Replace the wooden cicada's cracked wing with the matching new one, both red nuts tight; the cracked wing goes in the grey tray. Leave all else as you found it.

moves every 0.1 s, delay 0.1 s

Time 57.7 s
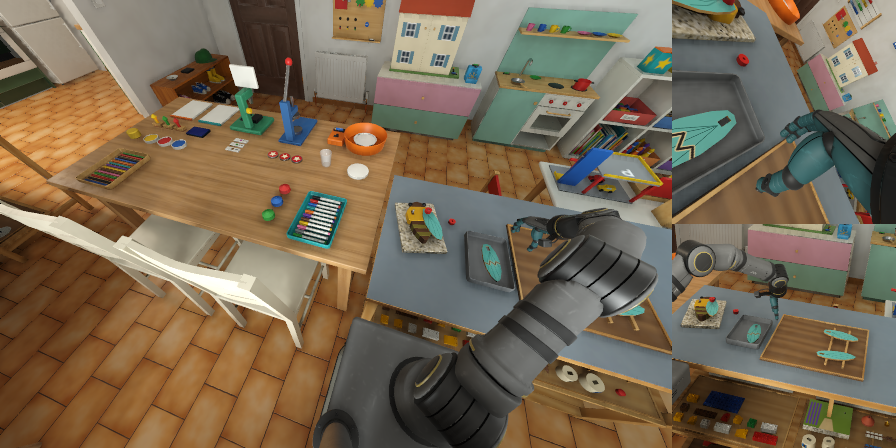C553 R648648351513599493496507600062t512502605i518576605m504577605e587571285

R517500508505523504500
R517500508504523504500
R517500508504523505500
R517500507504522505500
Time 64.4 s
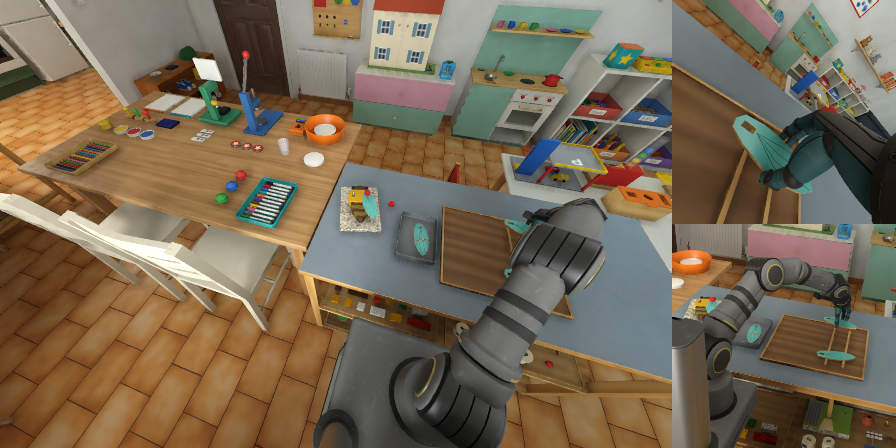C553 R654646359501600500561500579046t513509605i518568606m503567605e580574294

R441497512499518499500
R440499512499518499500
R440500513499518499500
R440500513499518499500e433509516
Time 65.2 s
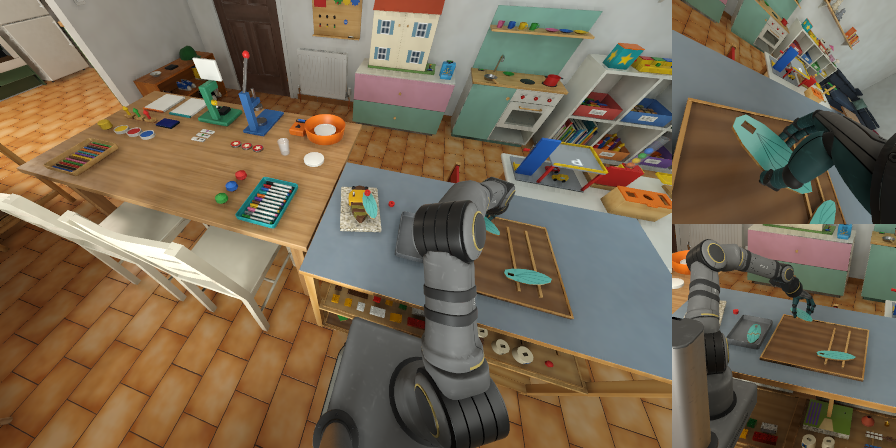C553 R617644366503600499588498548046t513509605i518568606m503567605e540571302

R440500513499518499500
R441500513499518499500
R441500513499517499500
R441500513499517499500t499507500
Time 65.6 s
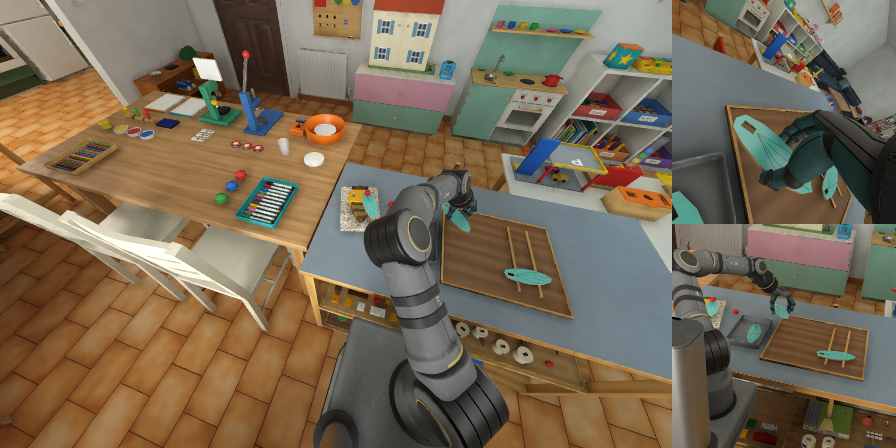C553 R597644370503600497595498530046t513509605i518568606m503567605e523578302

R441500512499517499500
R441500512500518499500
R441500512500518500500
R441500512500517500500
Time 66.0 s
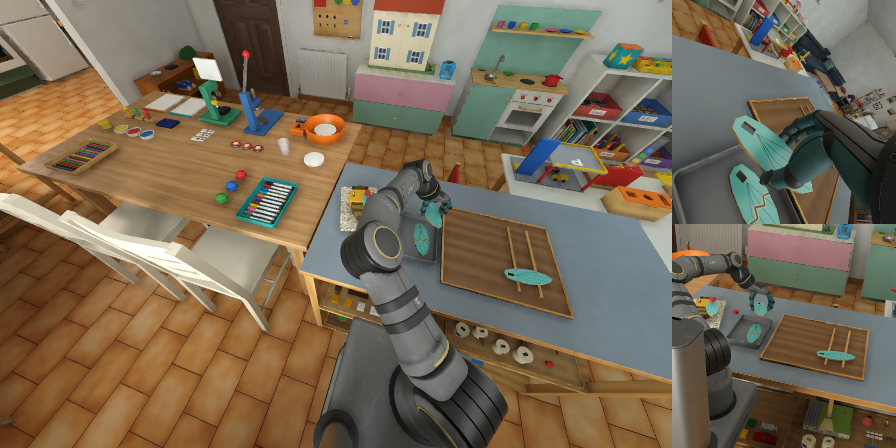C553 R577644374504600496599497511046t512509605i518568606m503567605e514586301

R443500512499517500500
R451500510499514500500
R462500508499512500500
R478500504
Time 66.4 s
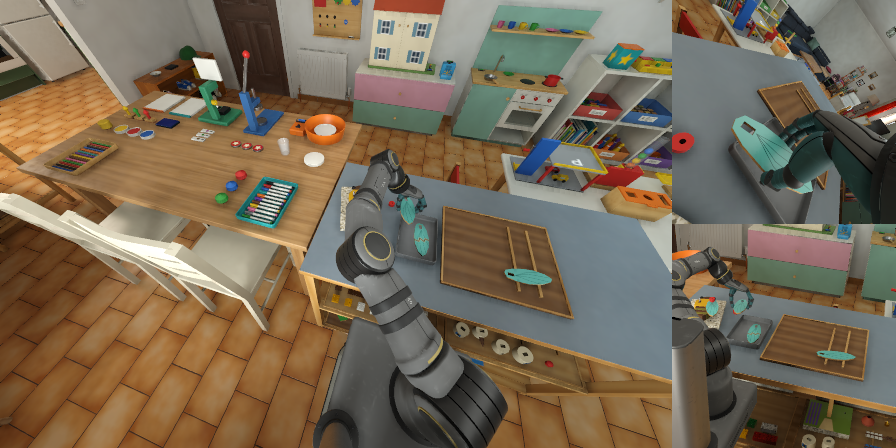C553 R558644378504600495600496492046t512509605i518568606m503567605e513592303

R489500502t501507499
hold
hold
hold
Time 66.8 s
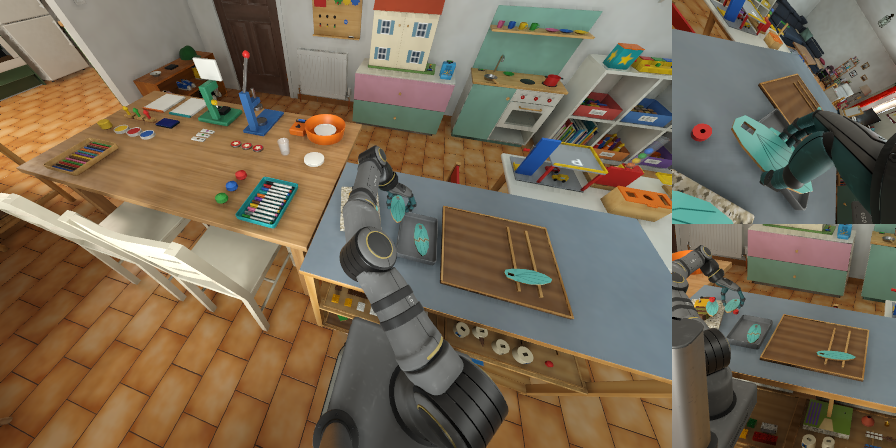C553 R552644379504600495599496485046t512509604i518568606m503567605e515595305

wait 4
R502499500
hold
hold
hold
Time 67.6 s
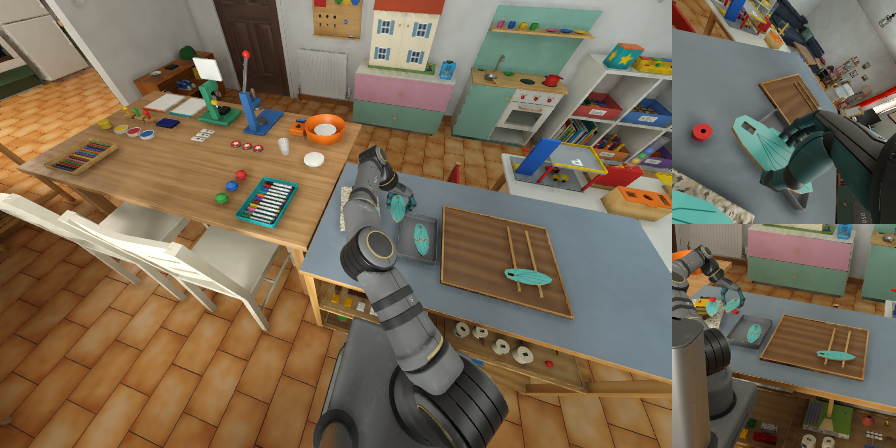C553 R553644379503600495599496486046t512509604i518568606m503567605e515595305

B500501500
Rt502507500i499495499 B500508500
B500522500
B501538500
B501551500
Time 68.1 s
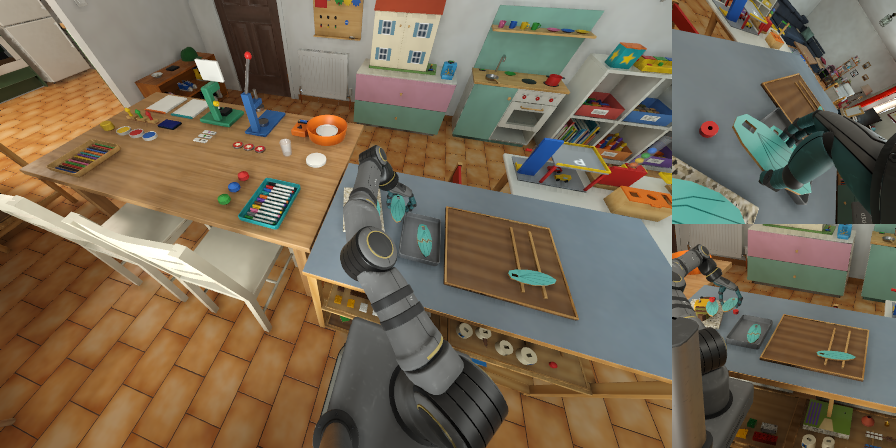C553 R552644379503600495599496486046t513508604i517568605m503566605e516595305

B501559500
B501561499
Rt499508500m501498500 B501558499
B501549500
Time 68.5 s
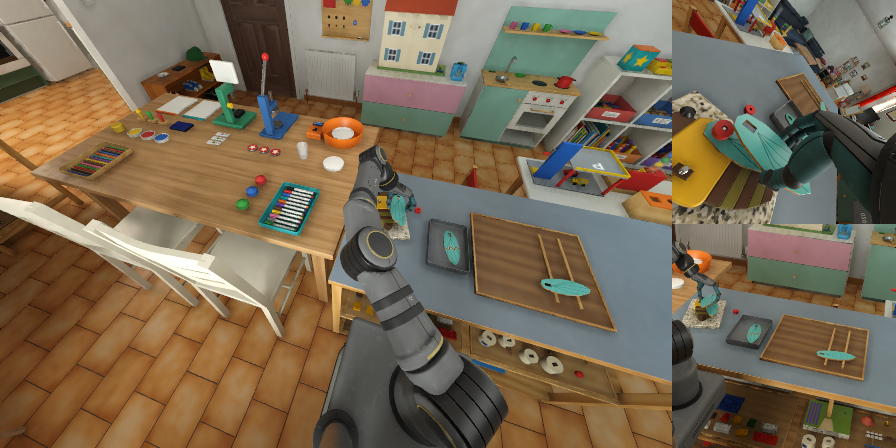C553 R553644379504600495599496486046t514508604i517568605m503566605e518595304

R503499499 B500537500
R503499499 B500520500
hold
hold
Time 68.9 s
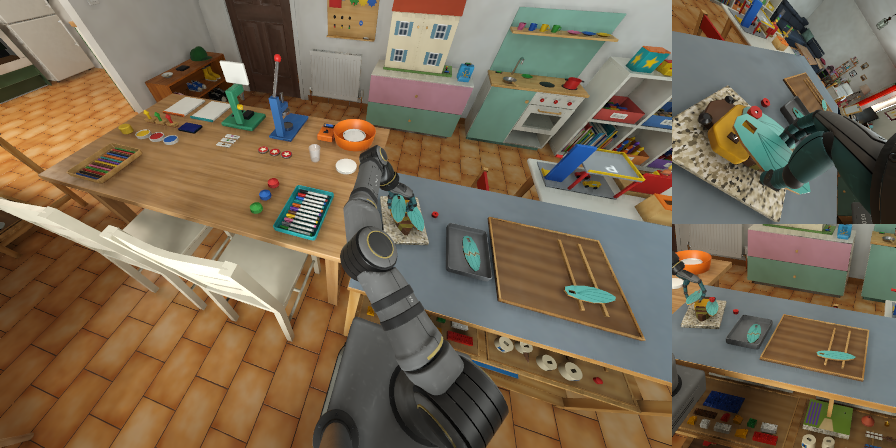C553 R554644379504600495599496486046t512509605i517568605m504567605e516594304

hold
hold
hold
hold
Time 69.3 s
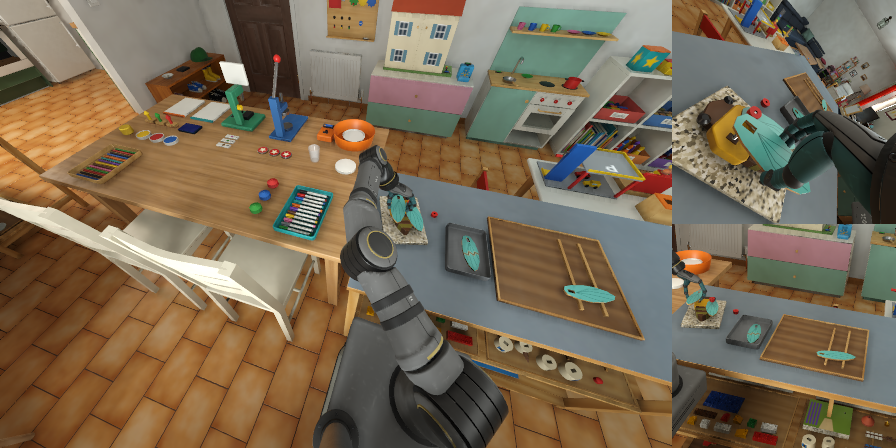C553 R553644379503600495599496486046t512509605i517568605m504567605e515595305

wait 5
R500509500
R499517501500501499500
R499521501
R500519501
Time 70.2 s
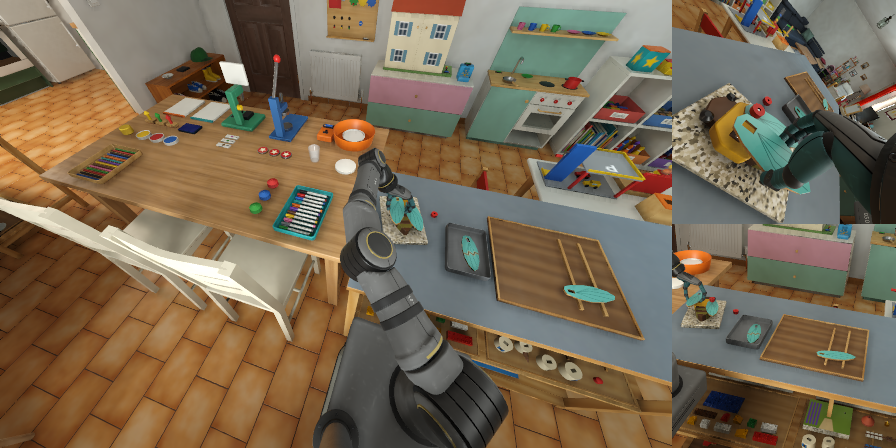C553 R552647379504600495599495485046t512509605i517568605m504567605e515596305

R501513500
R501510499
hold
hold
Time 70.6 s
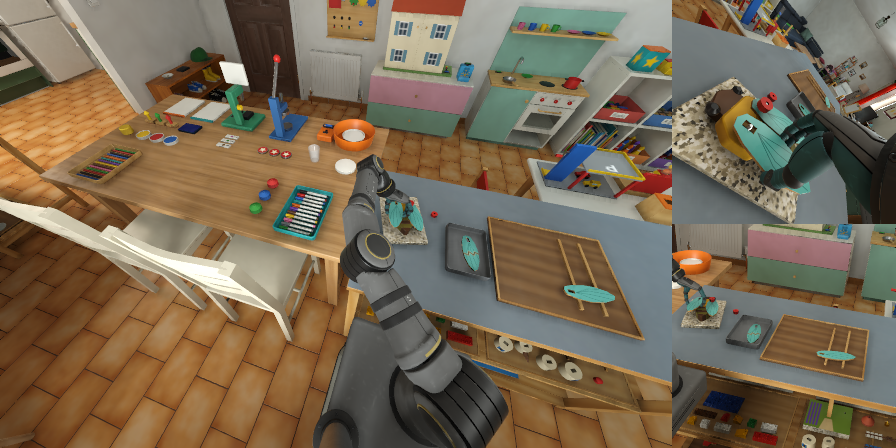C553 R552652379504600494599495485046t512509605i517568605m504567605e515598306

R501500500
R501500500
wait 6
R502500500499500501500
R502501500
R502502500
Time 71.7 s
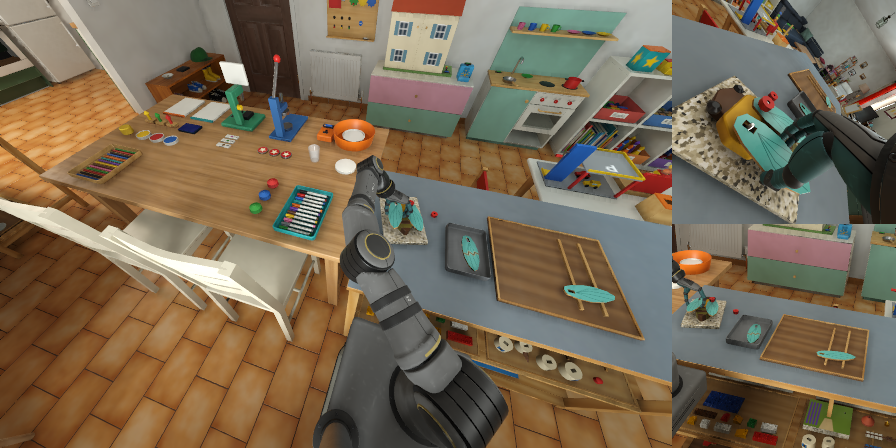C553 R552653379504600494599495485046t512509605i517568605m504567605e515599306

R501503500
hold
R501502500
R501502499
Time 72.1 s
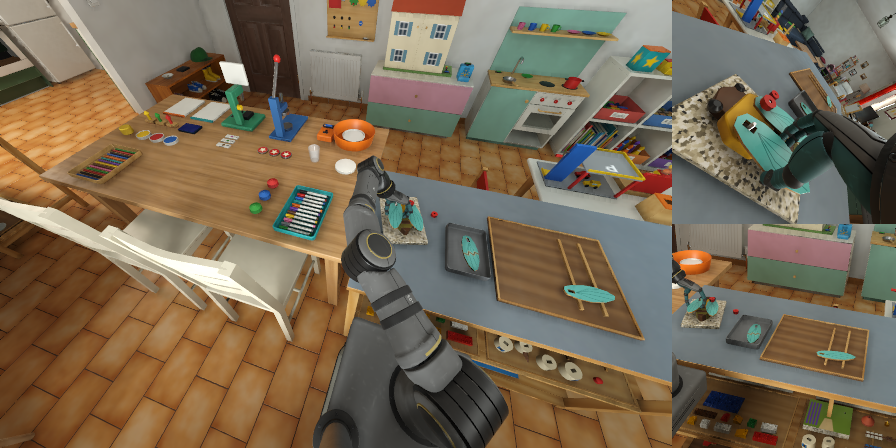C553 R552653380504600494599495485046t512509605i517568605m504567605e516599306

hold
hold
R501500500
hold
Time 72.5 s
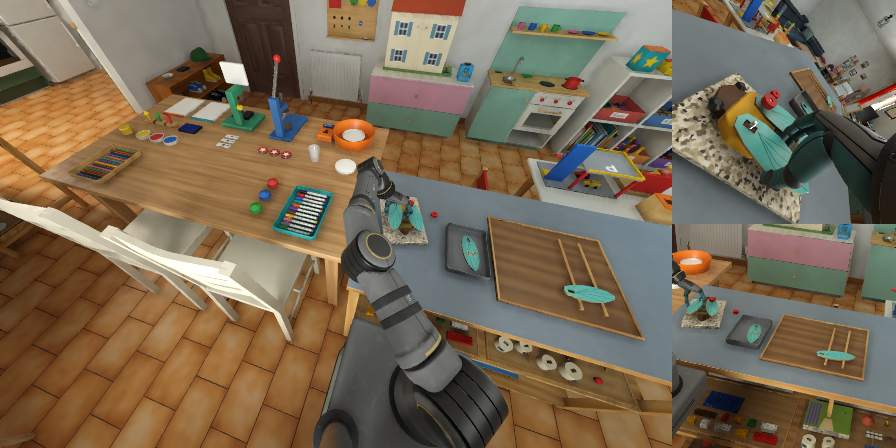C553 R552654380504600494599495485046t512509605i517568605m504567605e515599306

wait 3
Rt501504500i500498500m499499500
Rt500501500i500500501m500499500
Rt500499500i500501500m500501500
Rt500498500i500502500m501502500
Rt500498500i500502500m500503500
Rt500497500i500503500m500503500
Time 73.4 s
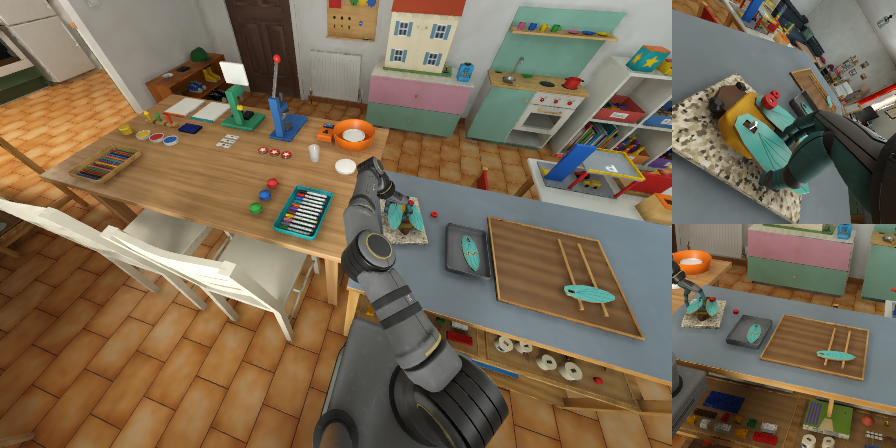C553 R552654380504600494599495485049t512507605i517569605m504568606e516599306

Rt500498500i500503500m500503500
Rt500499500i500503500
Rt500501500m500501500
hold
Ri500500499
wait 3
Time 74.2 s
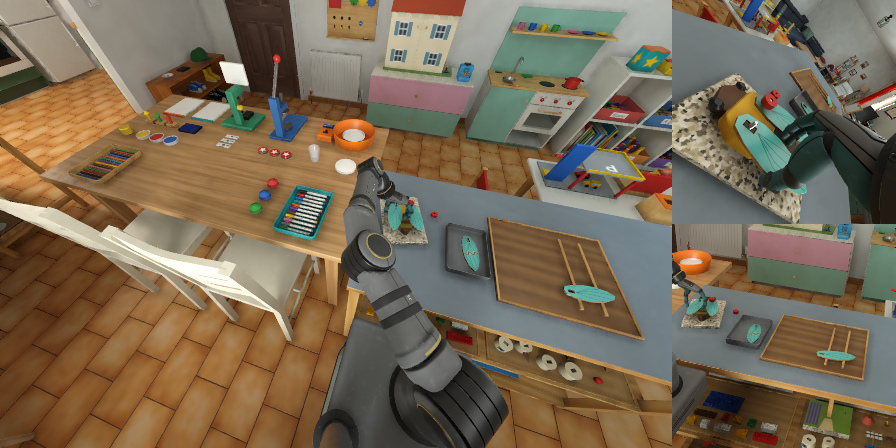C553 R552654380504600494599495485054t512506605i517572605m504571606e516599306

R501490500i500500501
R501482500500499500500t500502500i500496501m500497500
R504476500501497501500t500507500i500494501m500495500
R508477500501494501500t500509500m500495500
R515485502501489501500t500504500i500496500m500495500
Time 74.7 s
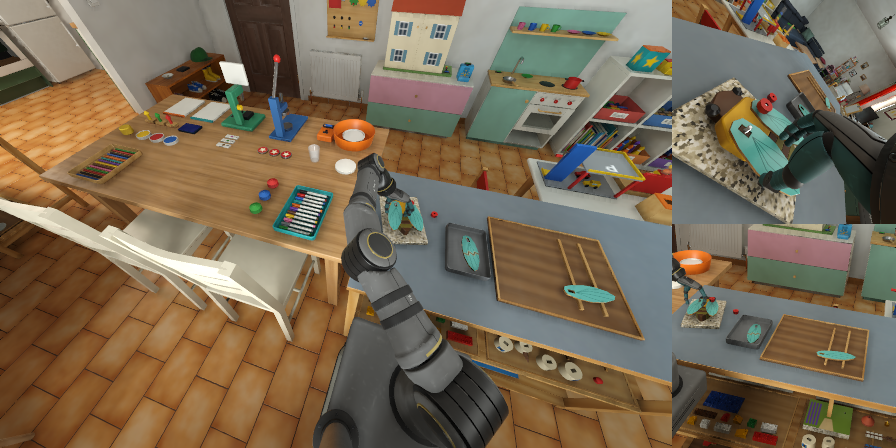C553 R553650380504600494599496486049t512508605i517570606m504569606e516597306

R521493503500483501500t500504500i500496500
R525500505500479501500
R527502505501477501500t501507499i500495499m500497499
R528503505501476501500t500500499i500499500m500499500
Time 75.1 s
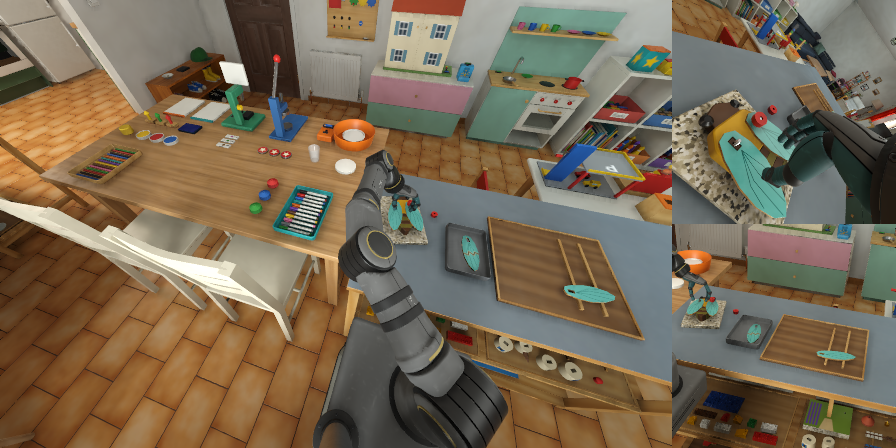C553 R558647381503600495600497502038t512514605i517564606m504564606e514592303

R528504505501476501500t500499500
R529504505501476501500t500498500e504486497
R529504505501477501500e508485498
R529504505502477501500
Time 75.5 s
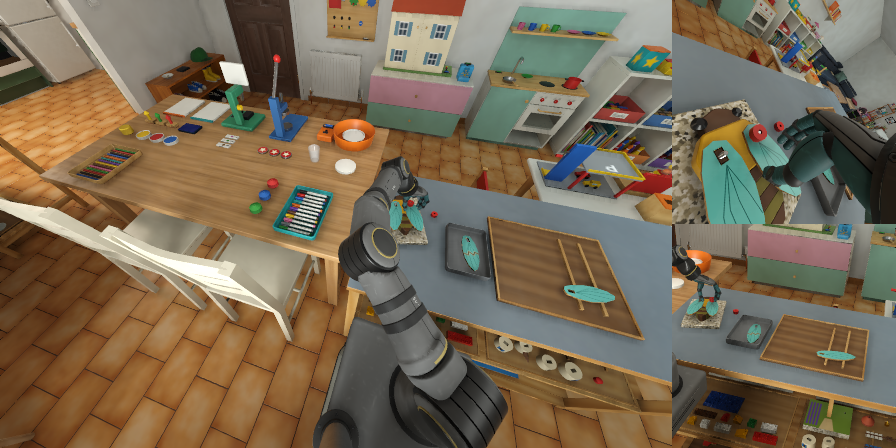C553 R567648383503600496596498528036t513515604i517563606m504563606e515587302

R528504505502477501500
R528505505501477502500
R528504505501477502500
R529504505501476502500
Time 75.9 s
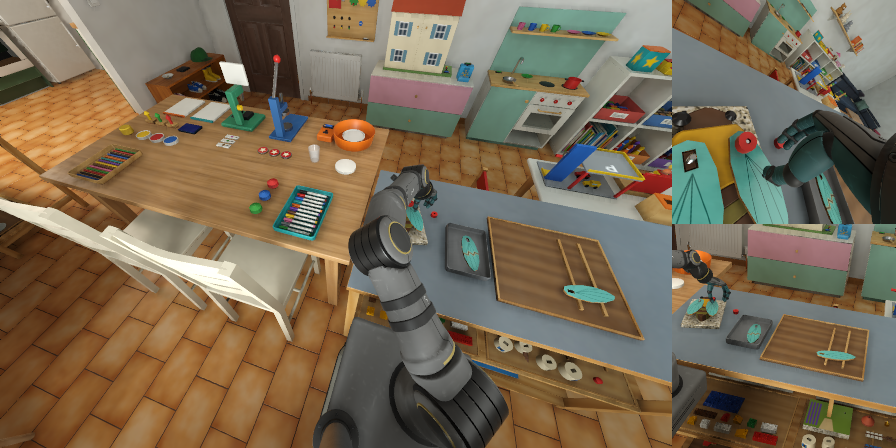C553 R576650385502600498585499552036t513515604i517564606m504563606e520581302

R529504506501476501500
R529504505501476501500
R527504505501477501500
R524502505502480502500
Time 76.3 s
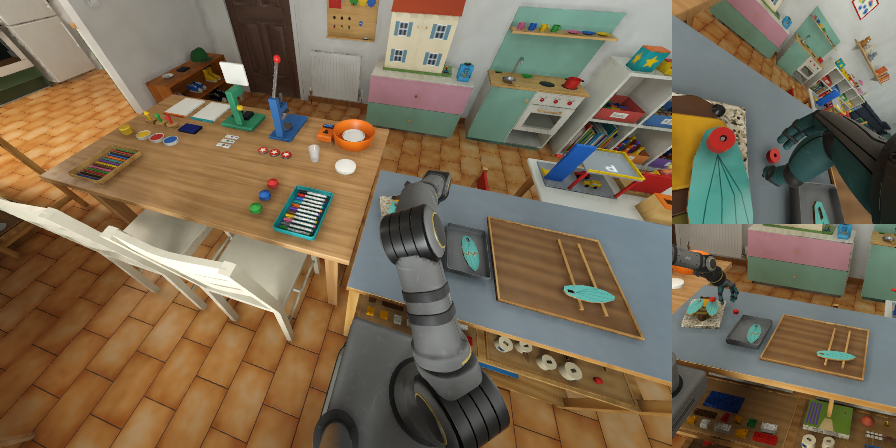C553 R585651387501600499568500573036t513515604i517564606m504563606e532575303

R519501504502484501500
R512500503
hold
R502500500
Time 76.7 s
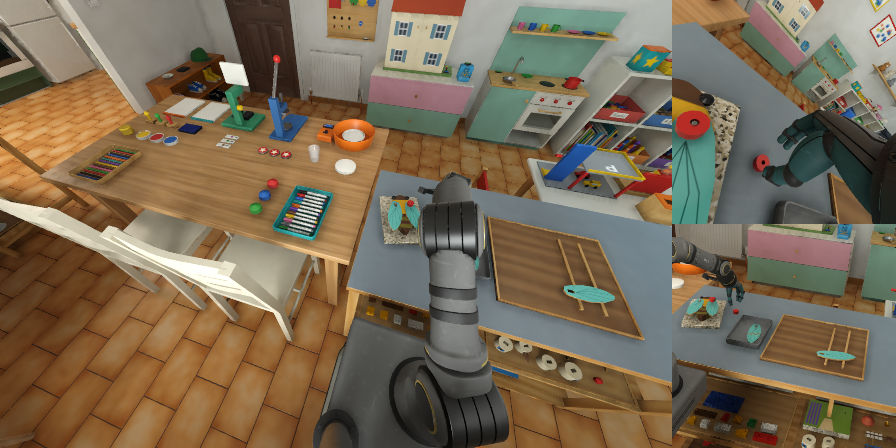C553 R591652388500600501553499585036t513515604i517564606m504563606e545571303

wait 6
R500500499
hold
hold
hold
R500510500499493500500
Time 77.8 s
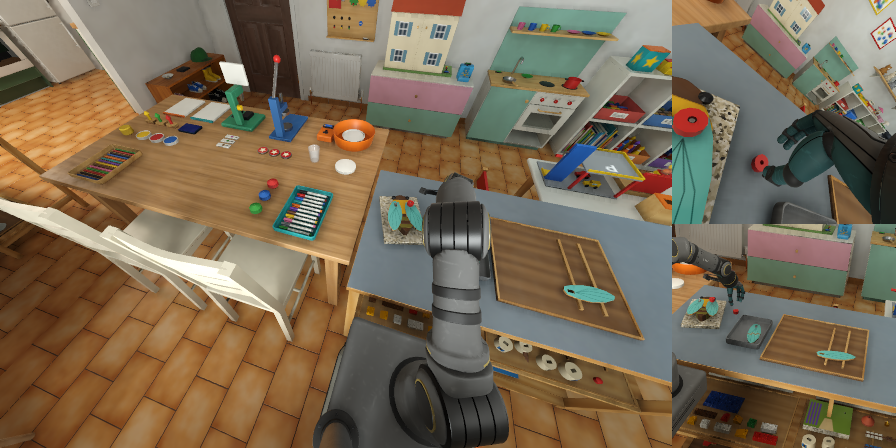C553 R592652388500600501552499585036t513515604i517564606m504563606e546571302

R500521500499486500500
R500527500499481500500
R500526500500481501500
R500520500501484501500
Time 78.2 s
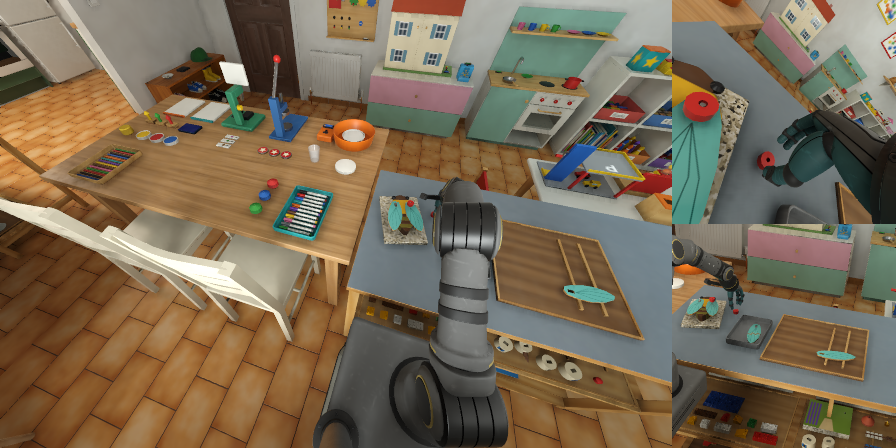C553 R592658388500600500542500591036t513515604i517564606m504563606e552572303

R501514500501488501500
hold
R500503501500496500500
hold
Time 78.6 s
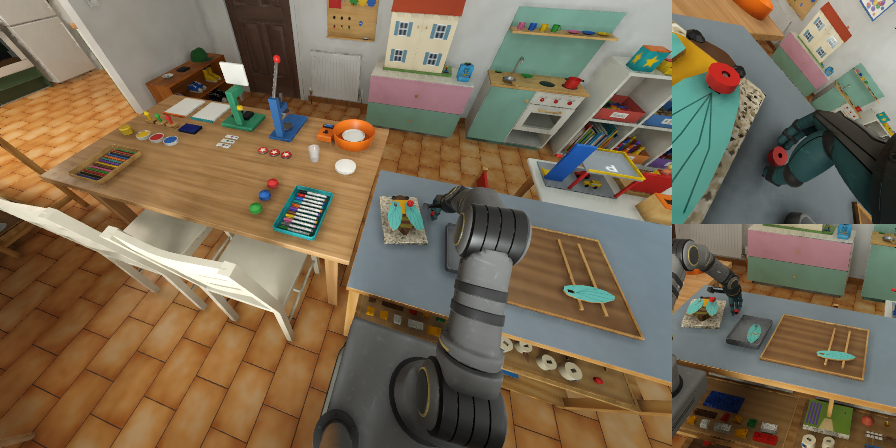C553 R592663388500600500528500596036t513515604i517564606m504563606e561573302

R500500500t500503501i500496500m500497500
Rt500505501i500494500m500494500
Rt500505500i501494500
Rt500506500i501493500m500494500
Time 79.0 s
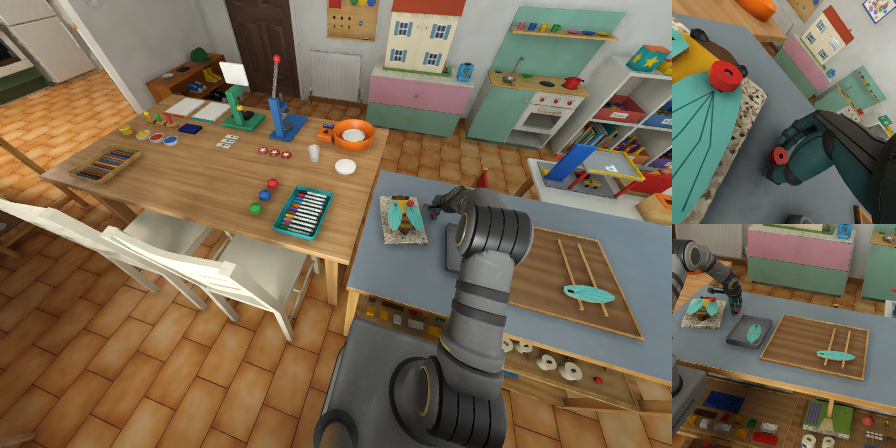C553 R591663388500600500526500597031t513517605i517560606m504561606e561573302

Rt500506500i500493500m499494500
Rt500505500i500493500m499494500
Rt500505500i500493500m500494500
Rt500503499i500497499m500498499
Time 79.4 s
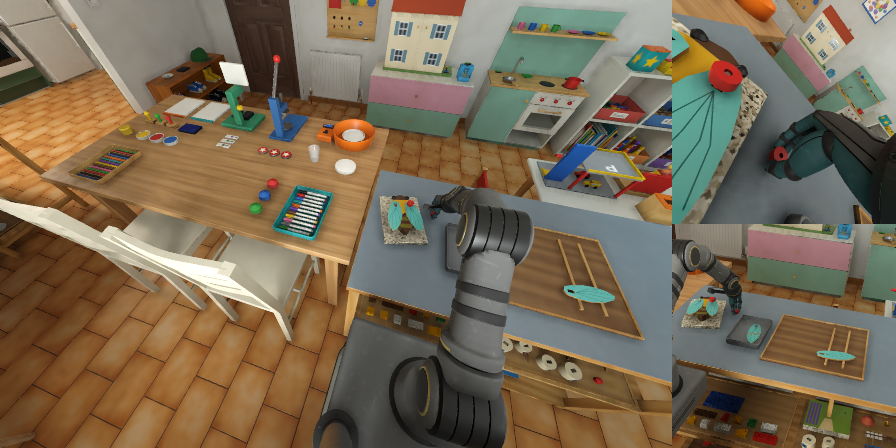C553 R591663388500600500526500597018t513523605i518553606m503554606e561573302

Rt500507498i500496498m500498498
Rt500512497i499495498m500497498
Rt501514496i499493497m501496498
Rt501512497
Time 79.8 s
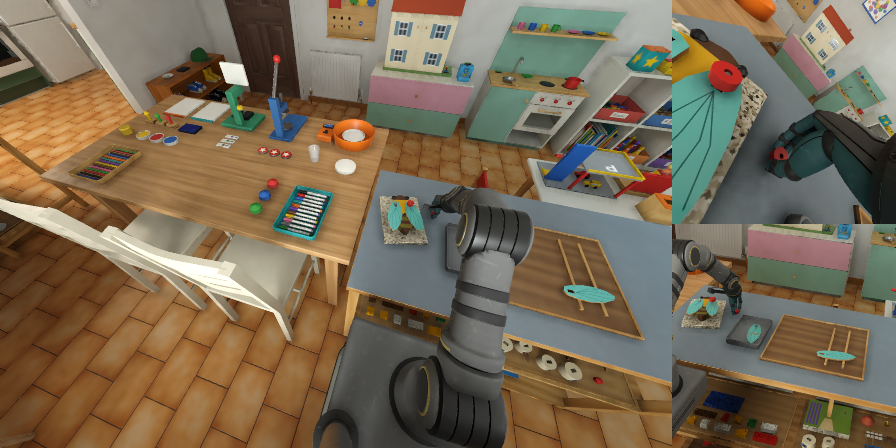C553 R591663388500600500526500597016t513523605i518551605m503553605e561573302

Rt501512496m500495498
hold
hold
R501480500500493500500
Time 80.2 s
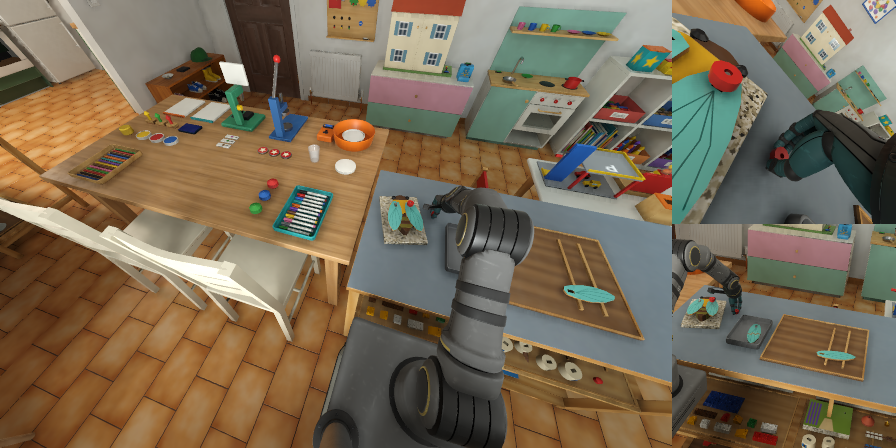C553 R591663388500600500526500597015t513524604i518551605m503553605e561573302

R500462500500486500500
R494448501501481500500
R485450501500481500500
R471463503500486500500
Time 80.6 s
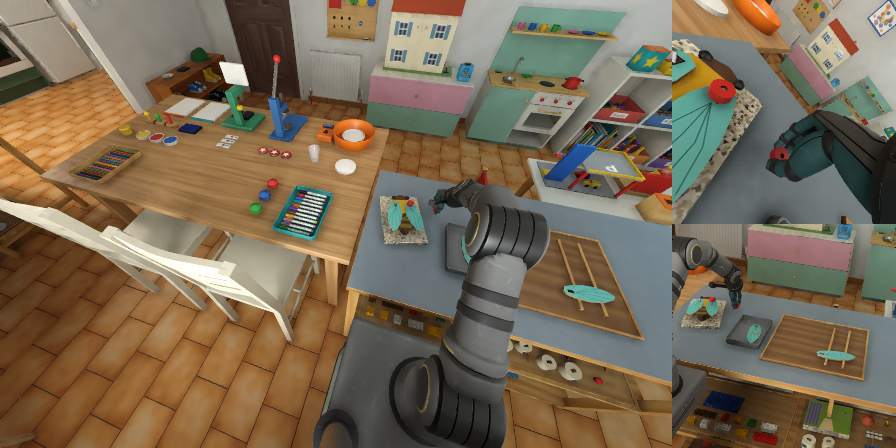C553 R591655388500600500515500599015t513524604i518551605m503553605e563569299

R459477505
R450490506
R447496506
R446498506t500511497m501495498
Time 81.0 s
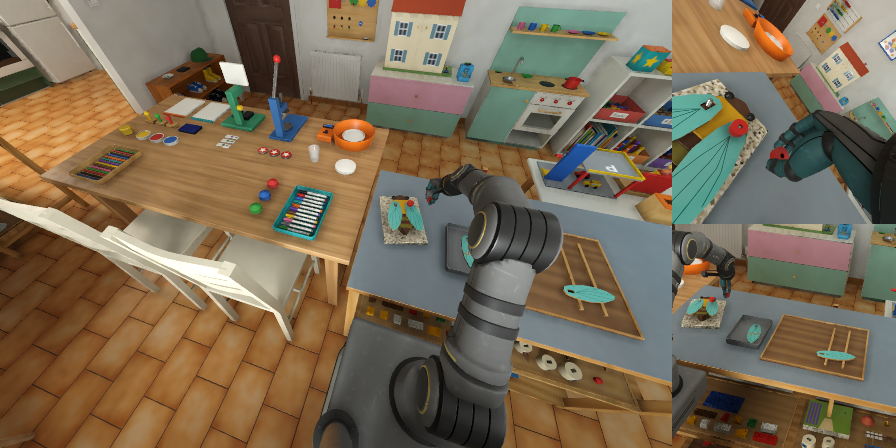C553 R580645390500600500503500600015t513524604i518551605m503553605e560565296

R446500506
R449501506
R454504506
R468507504
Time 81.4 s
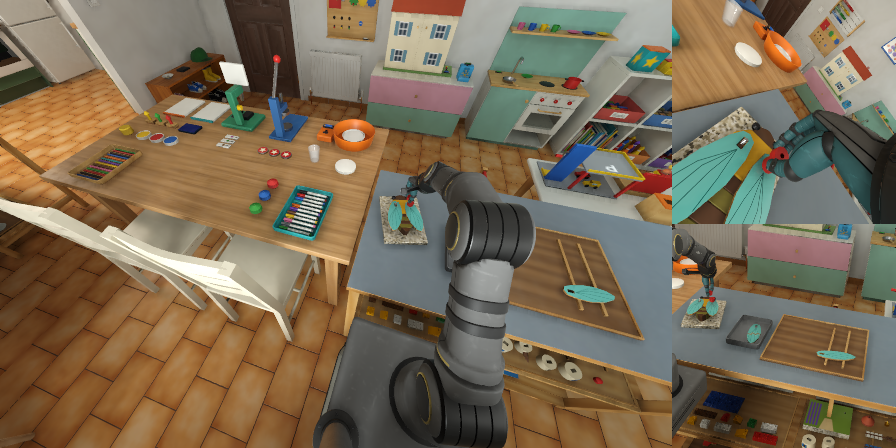C553 R562645391500600500503500600015t513524604i518551605m503553605e550563296

R483509502
R495507500
hold
hold
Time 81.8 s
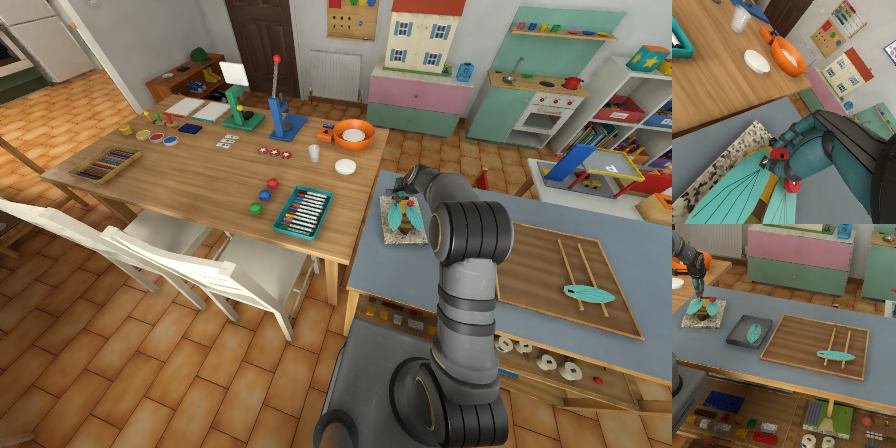C553 R554647392500600500503500600015t513524604i518551605m503553605e546564297

hold
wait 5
R500501500
R499503499500499501500
R499504499
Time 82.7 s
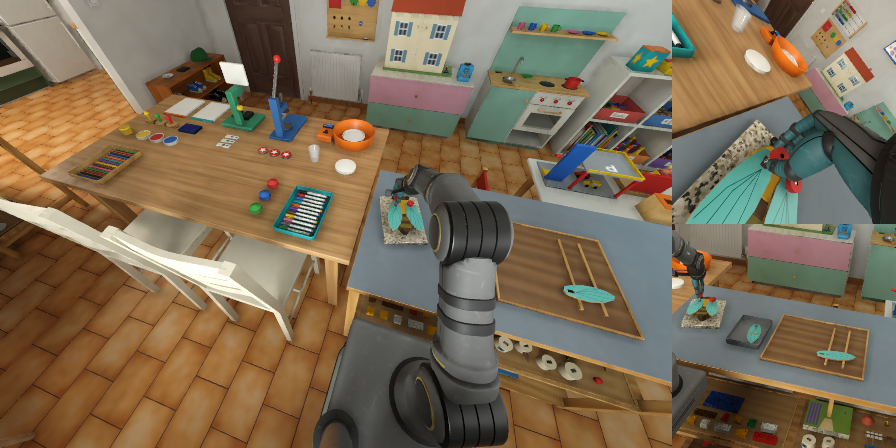C553 R554648392500600500503500600015t513524604i518551605m503553605e546564297

R499504499
R500503499
R500503499t499511497i500493498
R501503500
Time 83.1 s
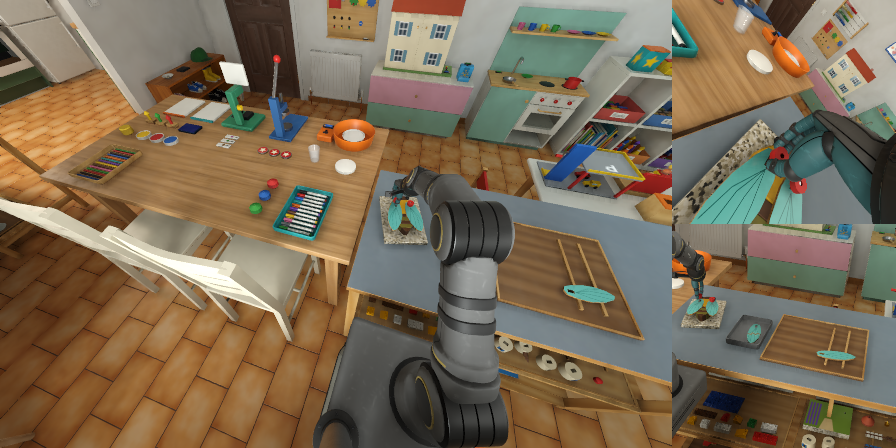C553 R553649392499600500502500600015t513524604i518551605m503553605e547565297

R501504500
R501505500
R501505500
R500504500
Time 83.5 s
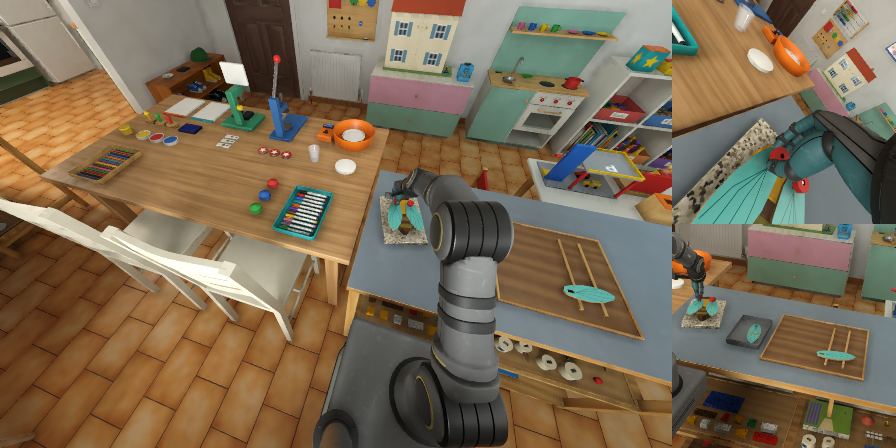C553 R553651392499600500502500600015t512524604i518551605m503553605e547565298

R500503500
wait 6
Rt500506499i500497499m500497499
Rt501500500i500499500m500499500
Rt500499500i500501500m500501500
Rt500499500i500502500m500502500
Rt500498500i500503500m500503500
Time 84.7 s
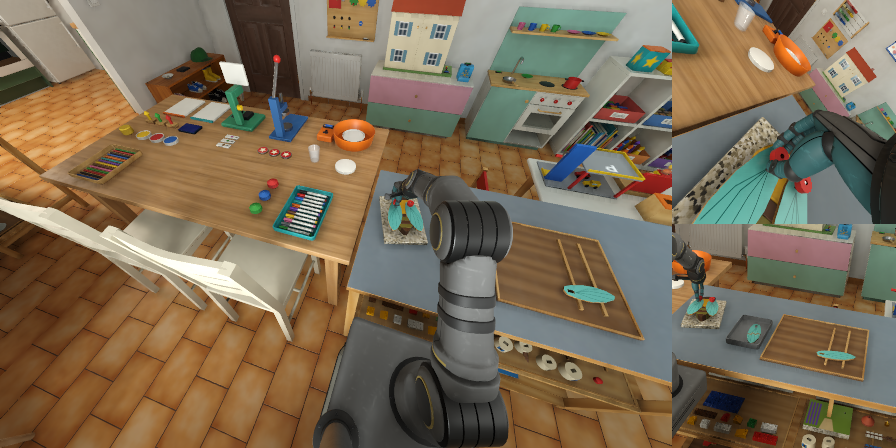C553 R553651392499600500502500600018t512522605i518551605m503554605e547566298

Rt500497500i500503500m500503500
Rt500492500i500510500m500508500
Rt500492500i500512500m500509500
hold
Ri499505500
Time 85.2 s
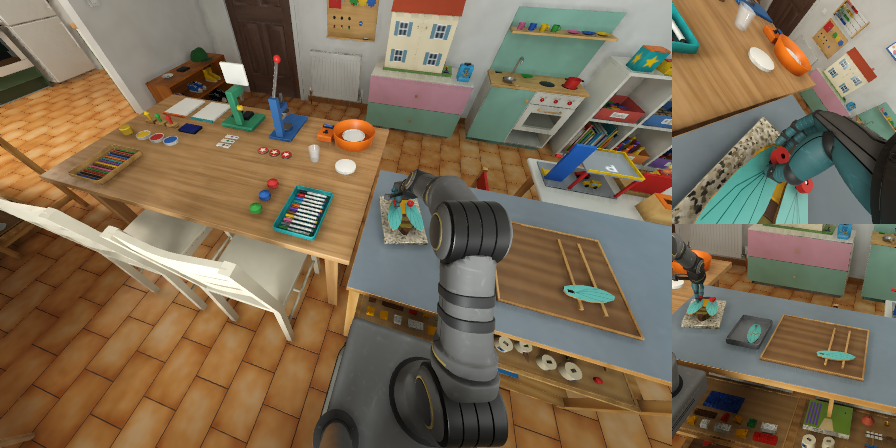C553 R553652392499600500502500600033t512516605i518560605m503562605e547566298

hold
hold
R500499505
R498499513e492510508
R496499519e491515512
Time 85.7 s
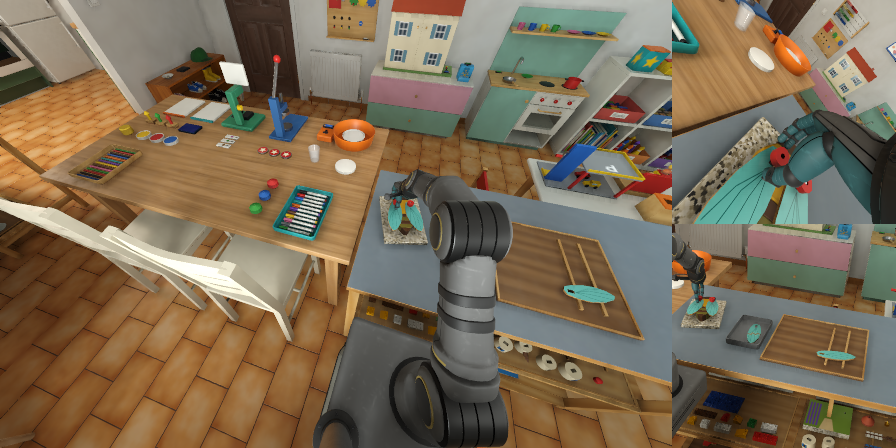C553 R553652392499600500502500600040t512513605i517565605m503566605e547566299

R495499519
R497499517t501501500
R501499515t500505500
R507500513t499507500
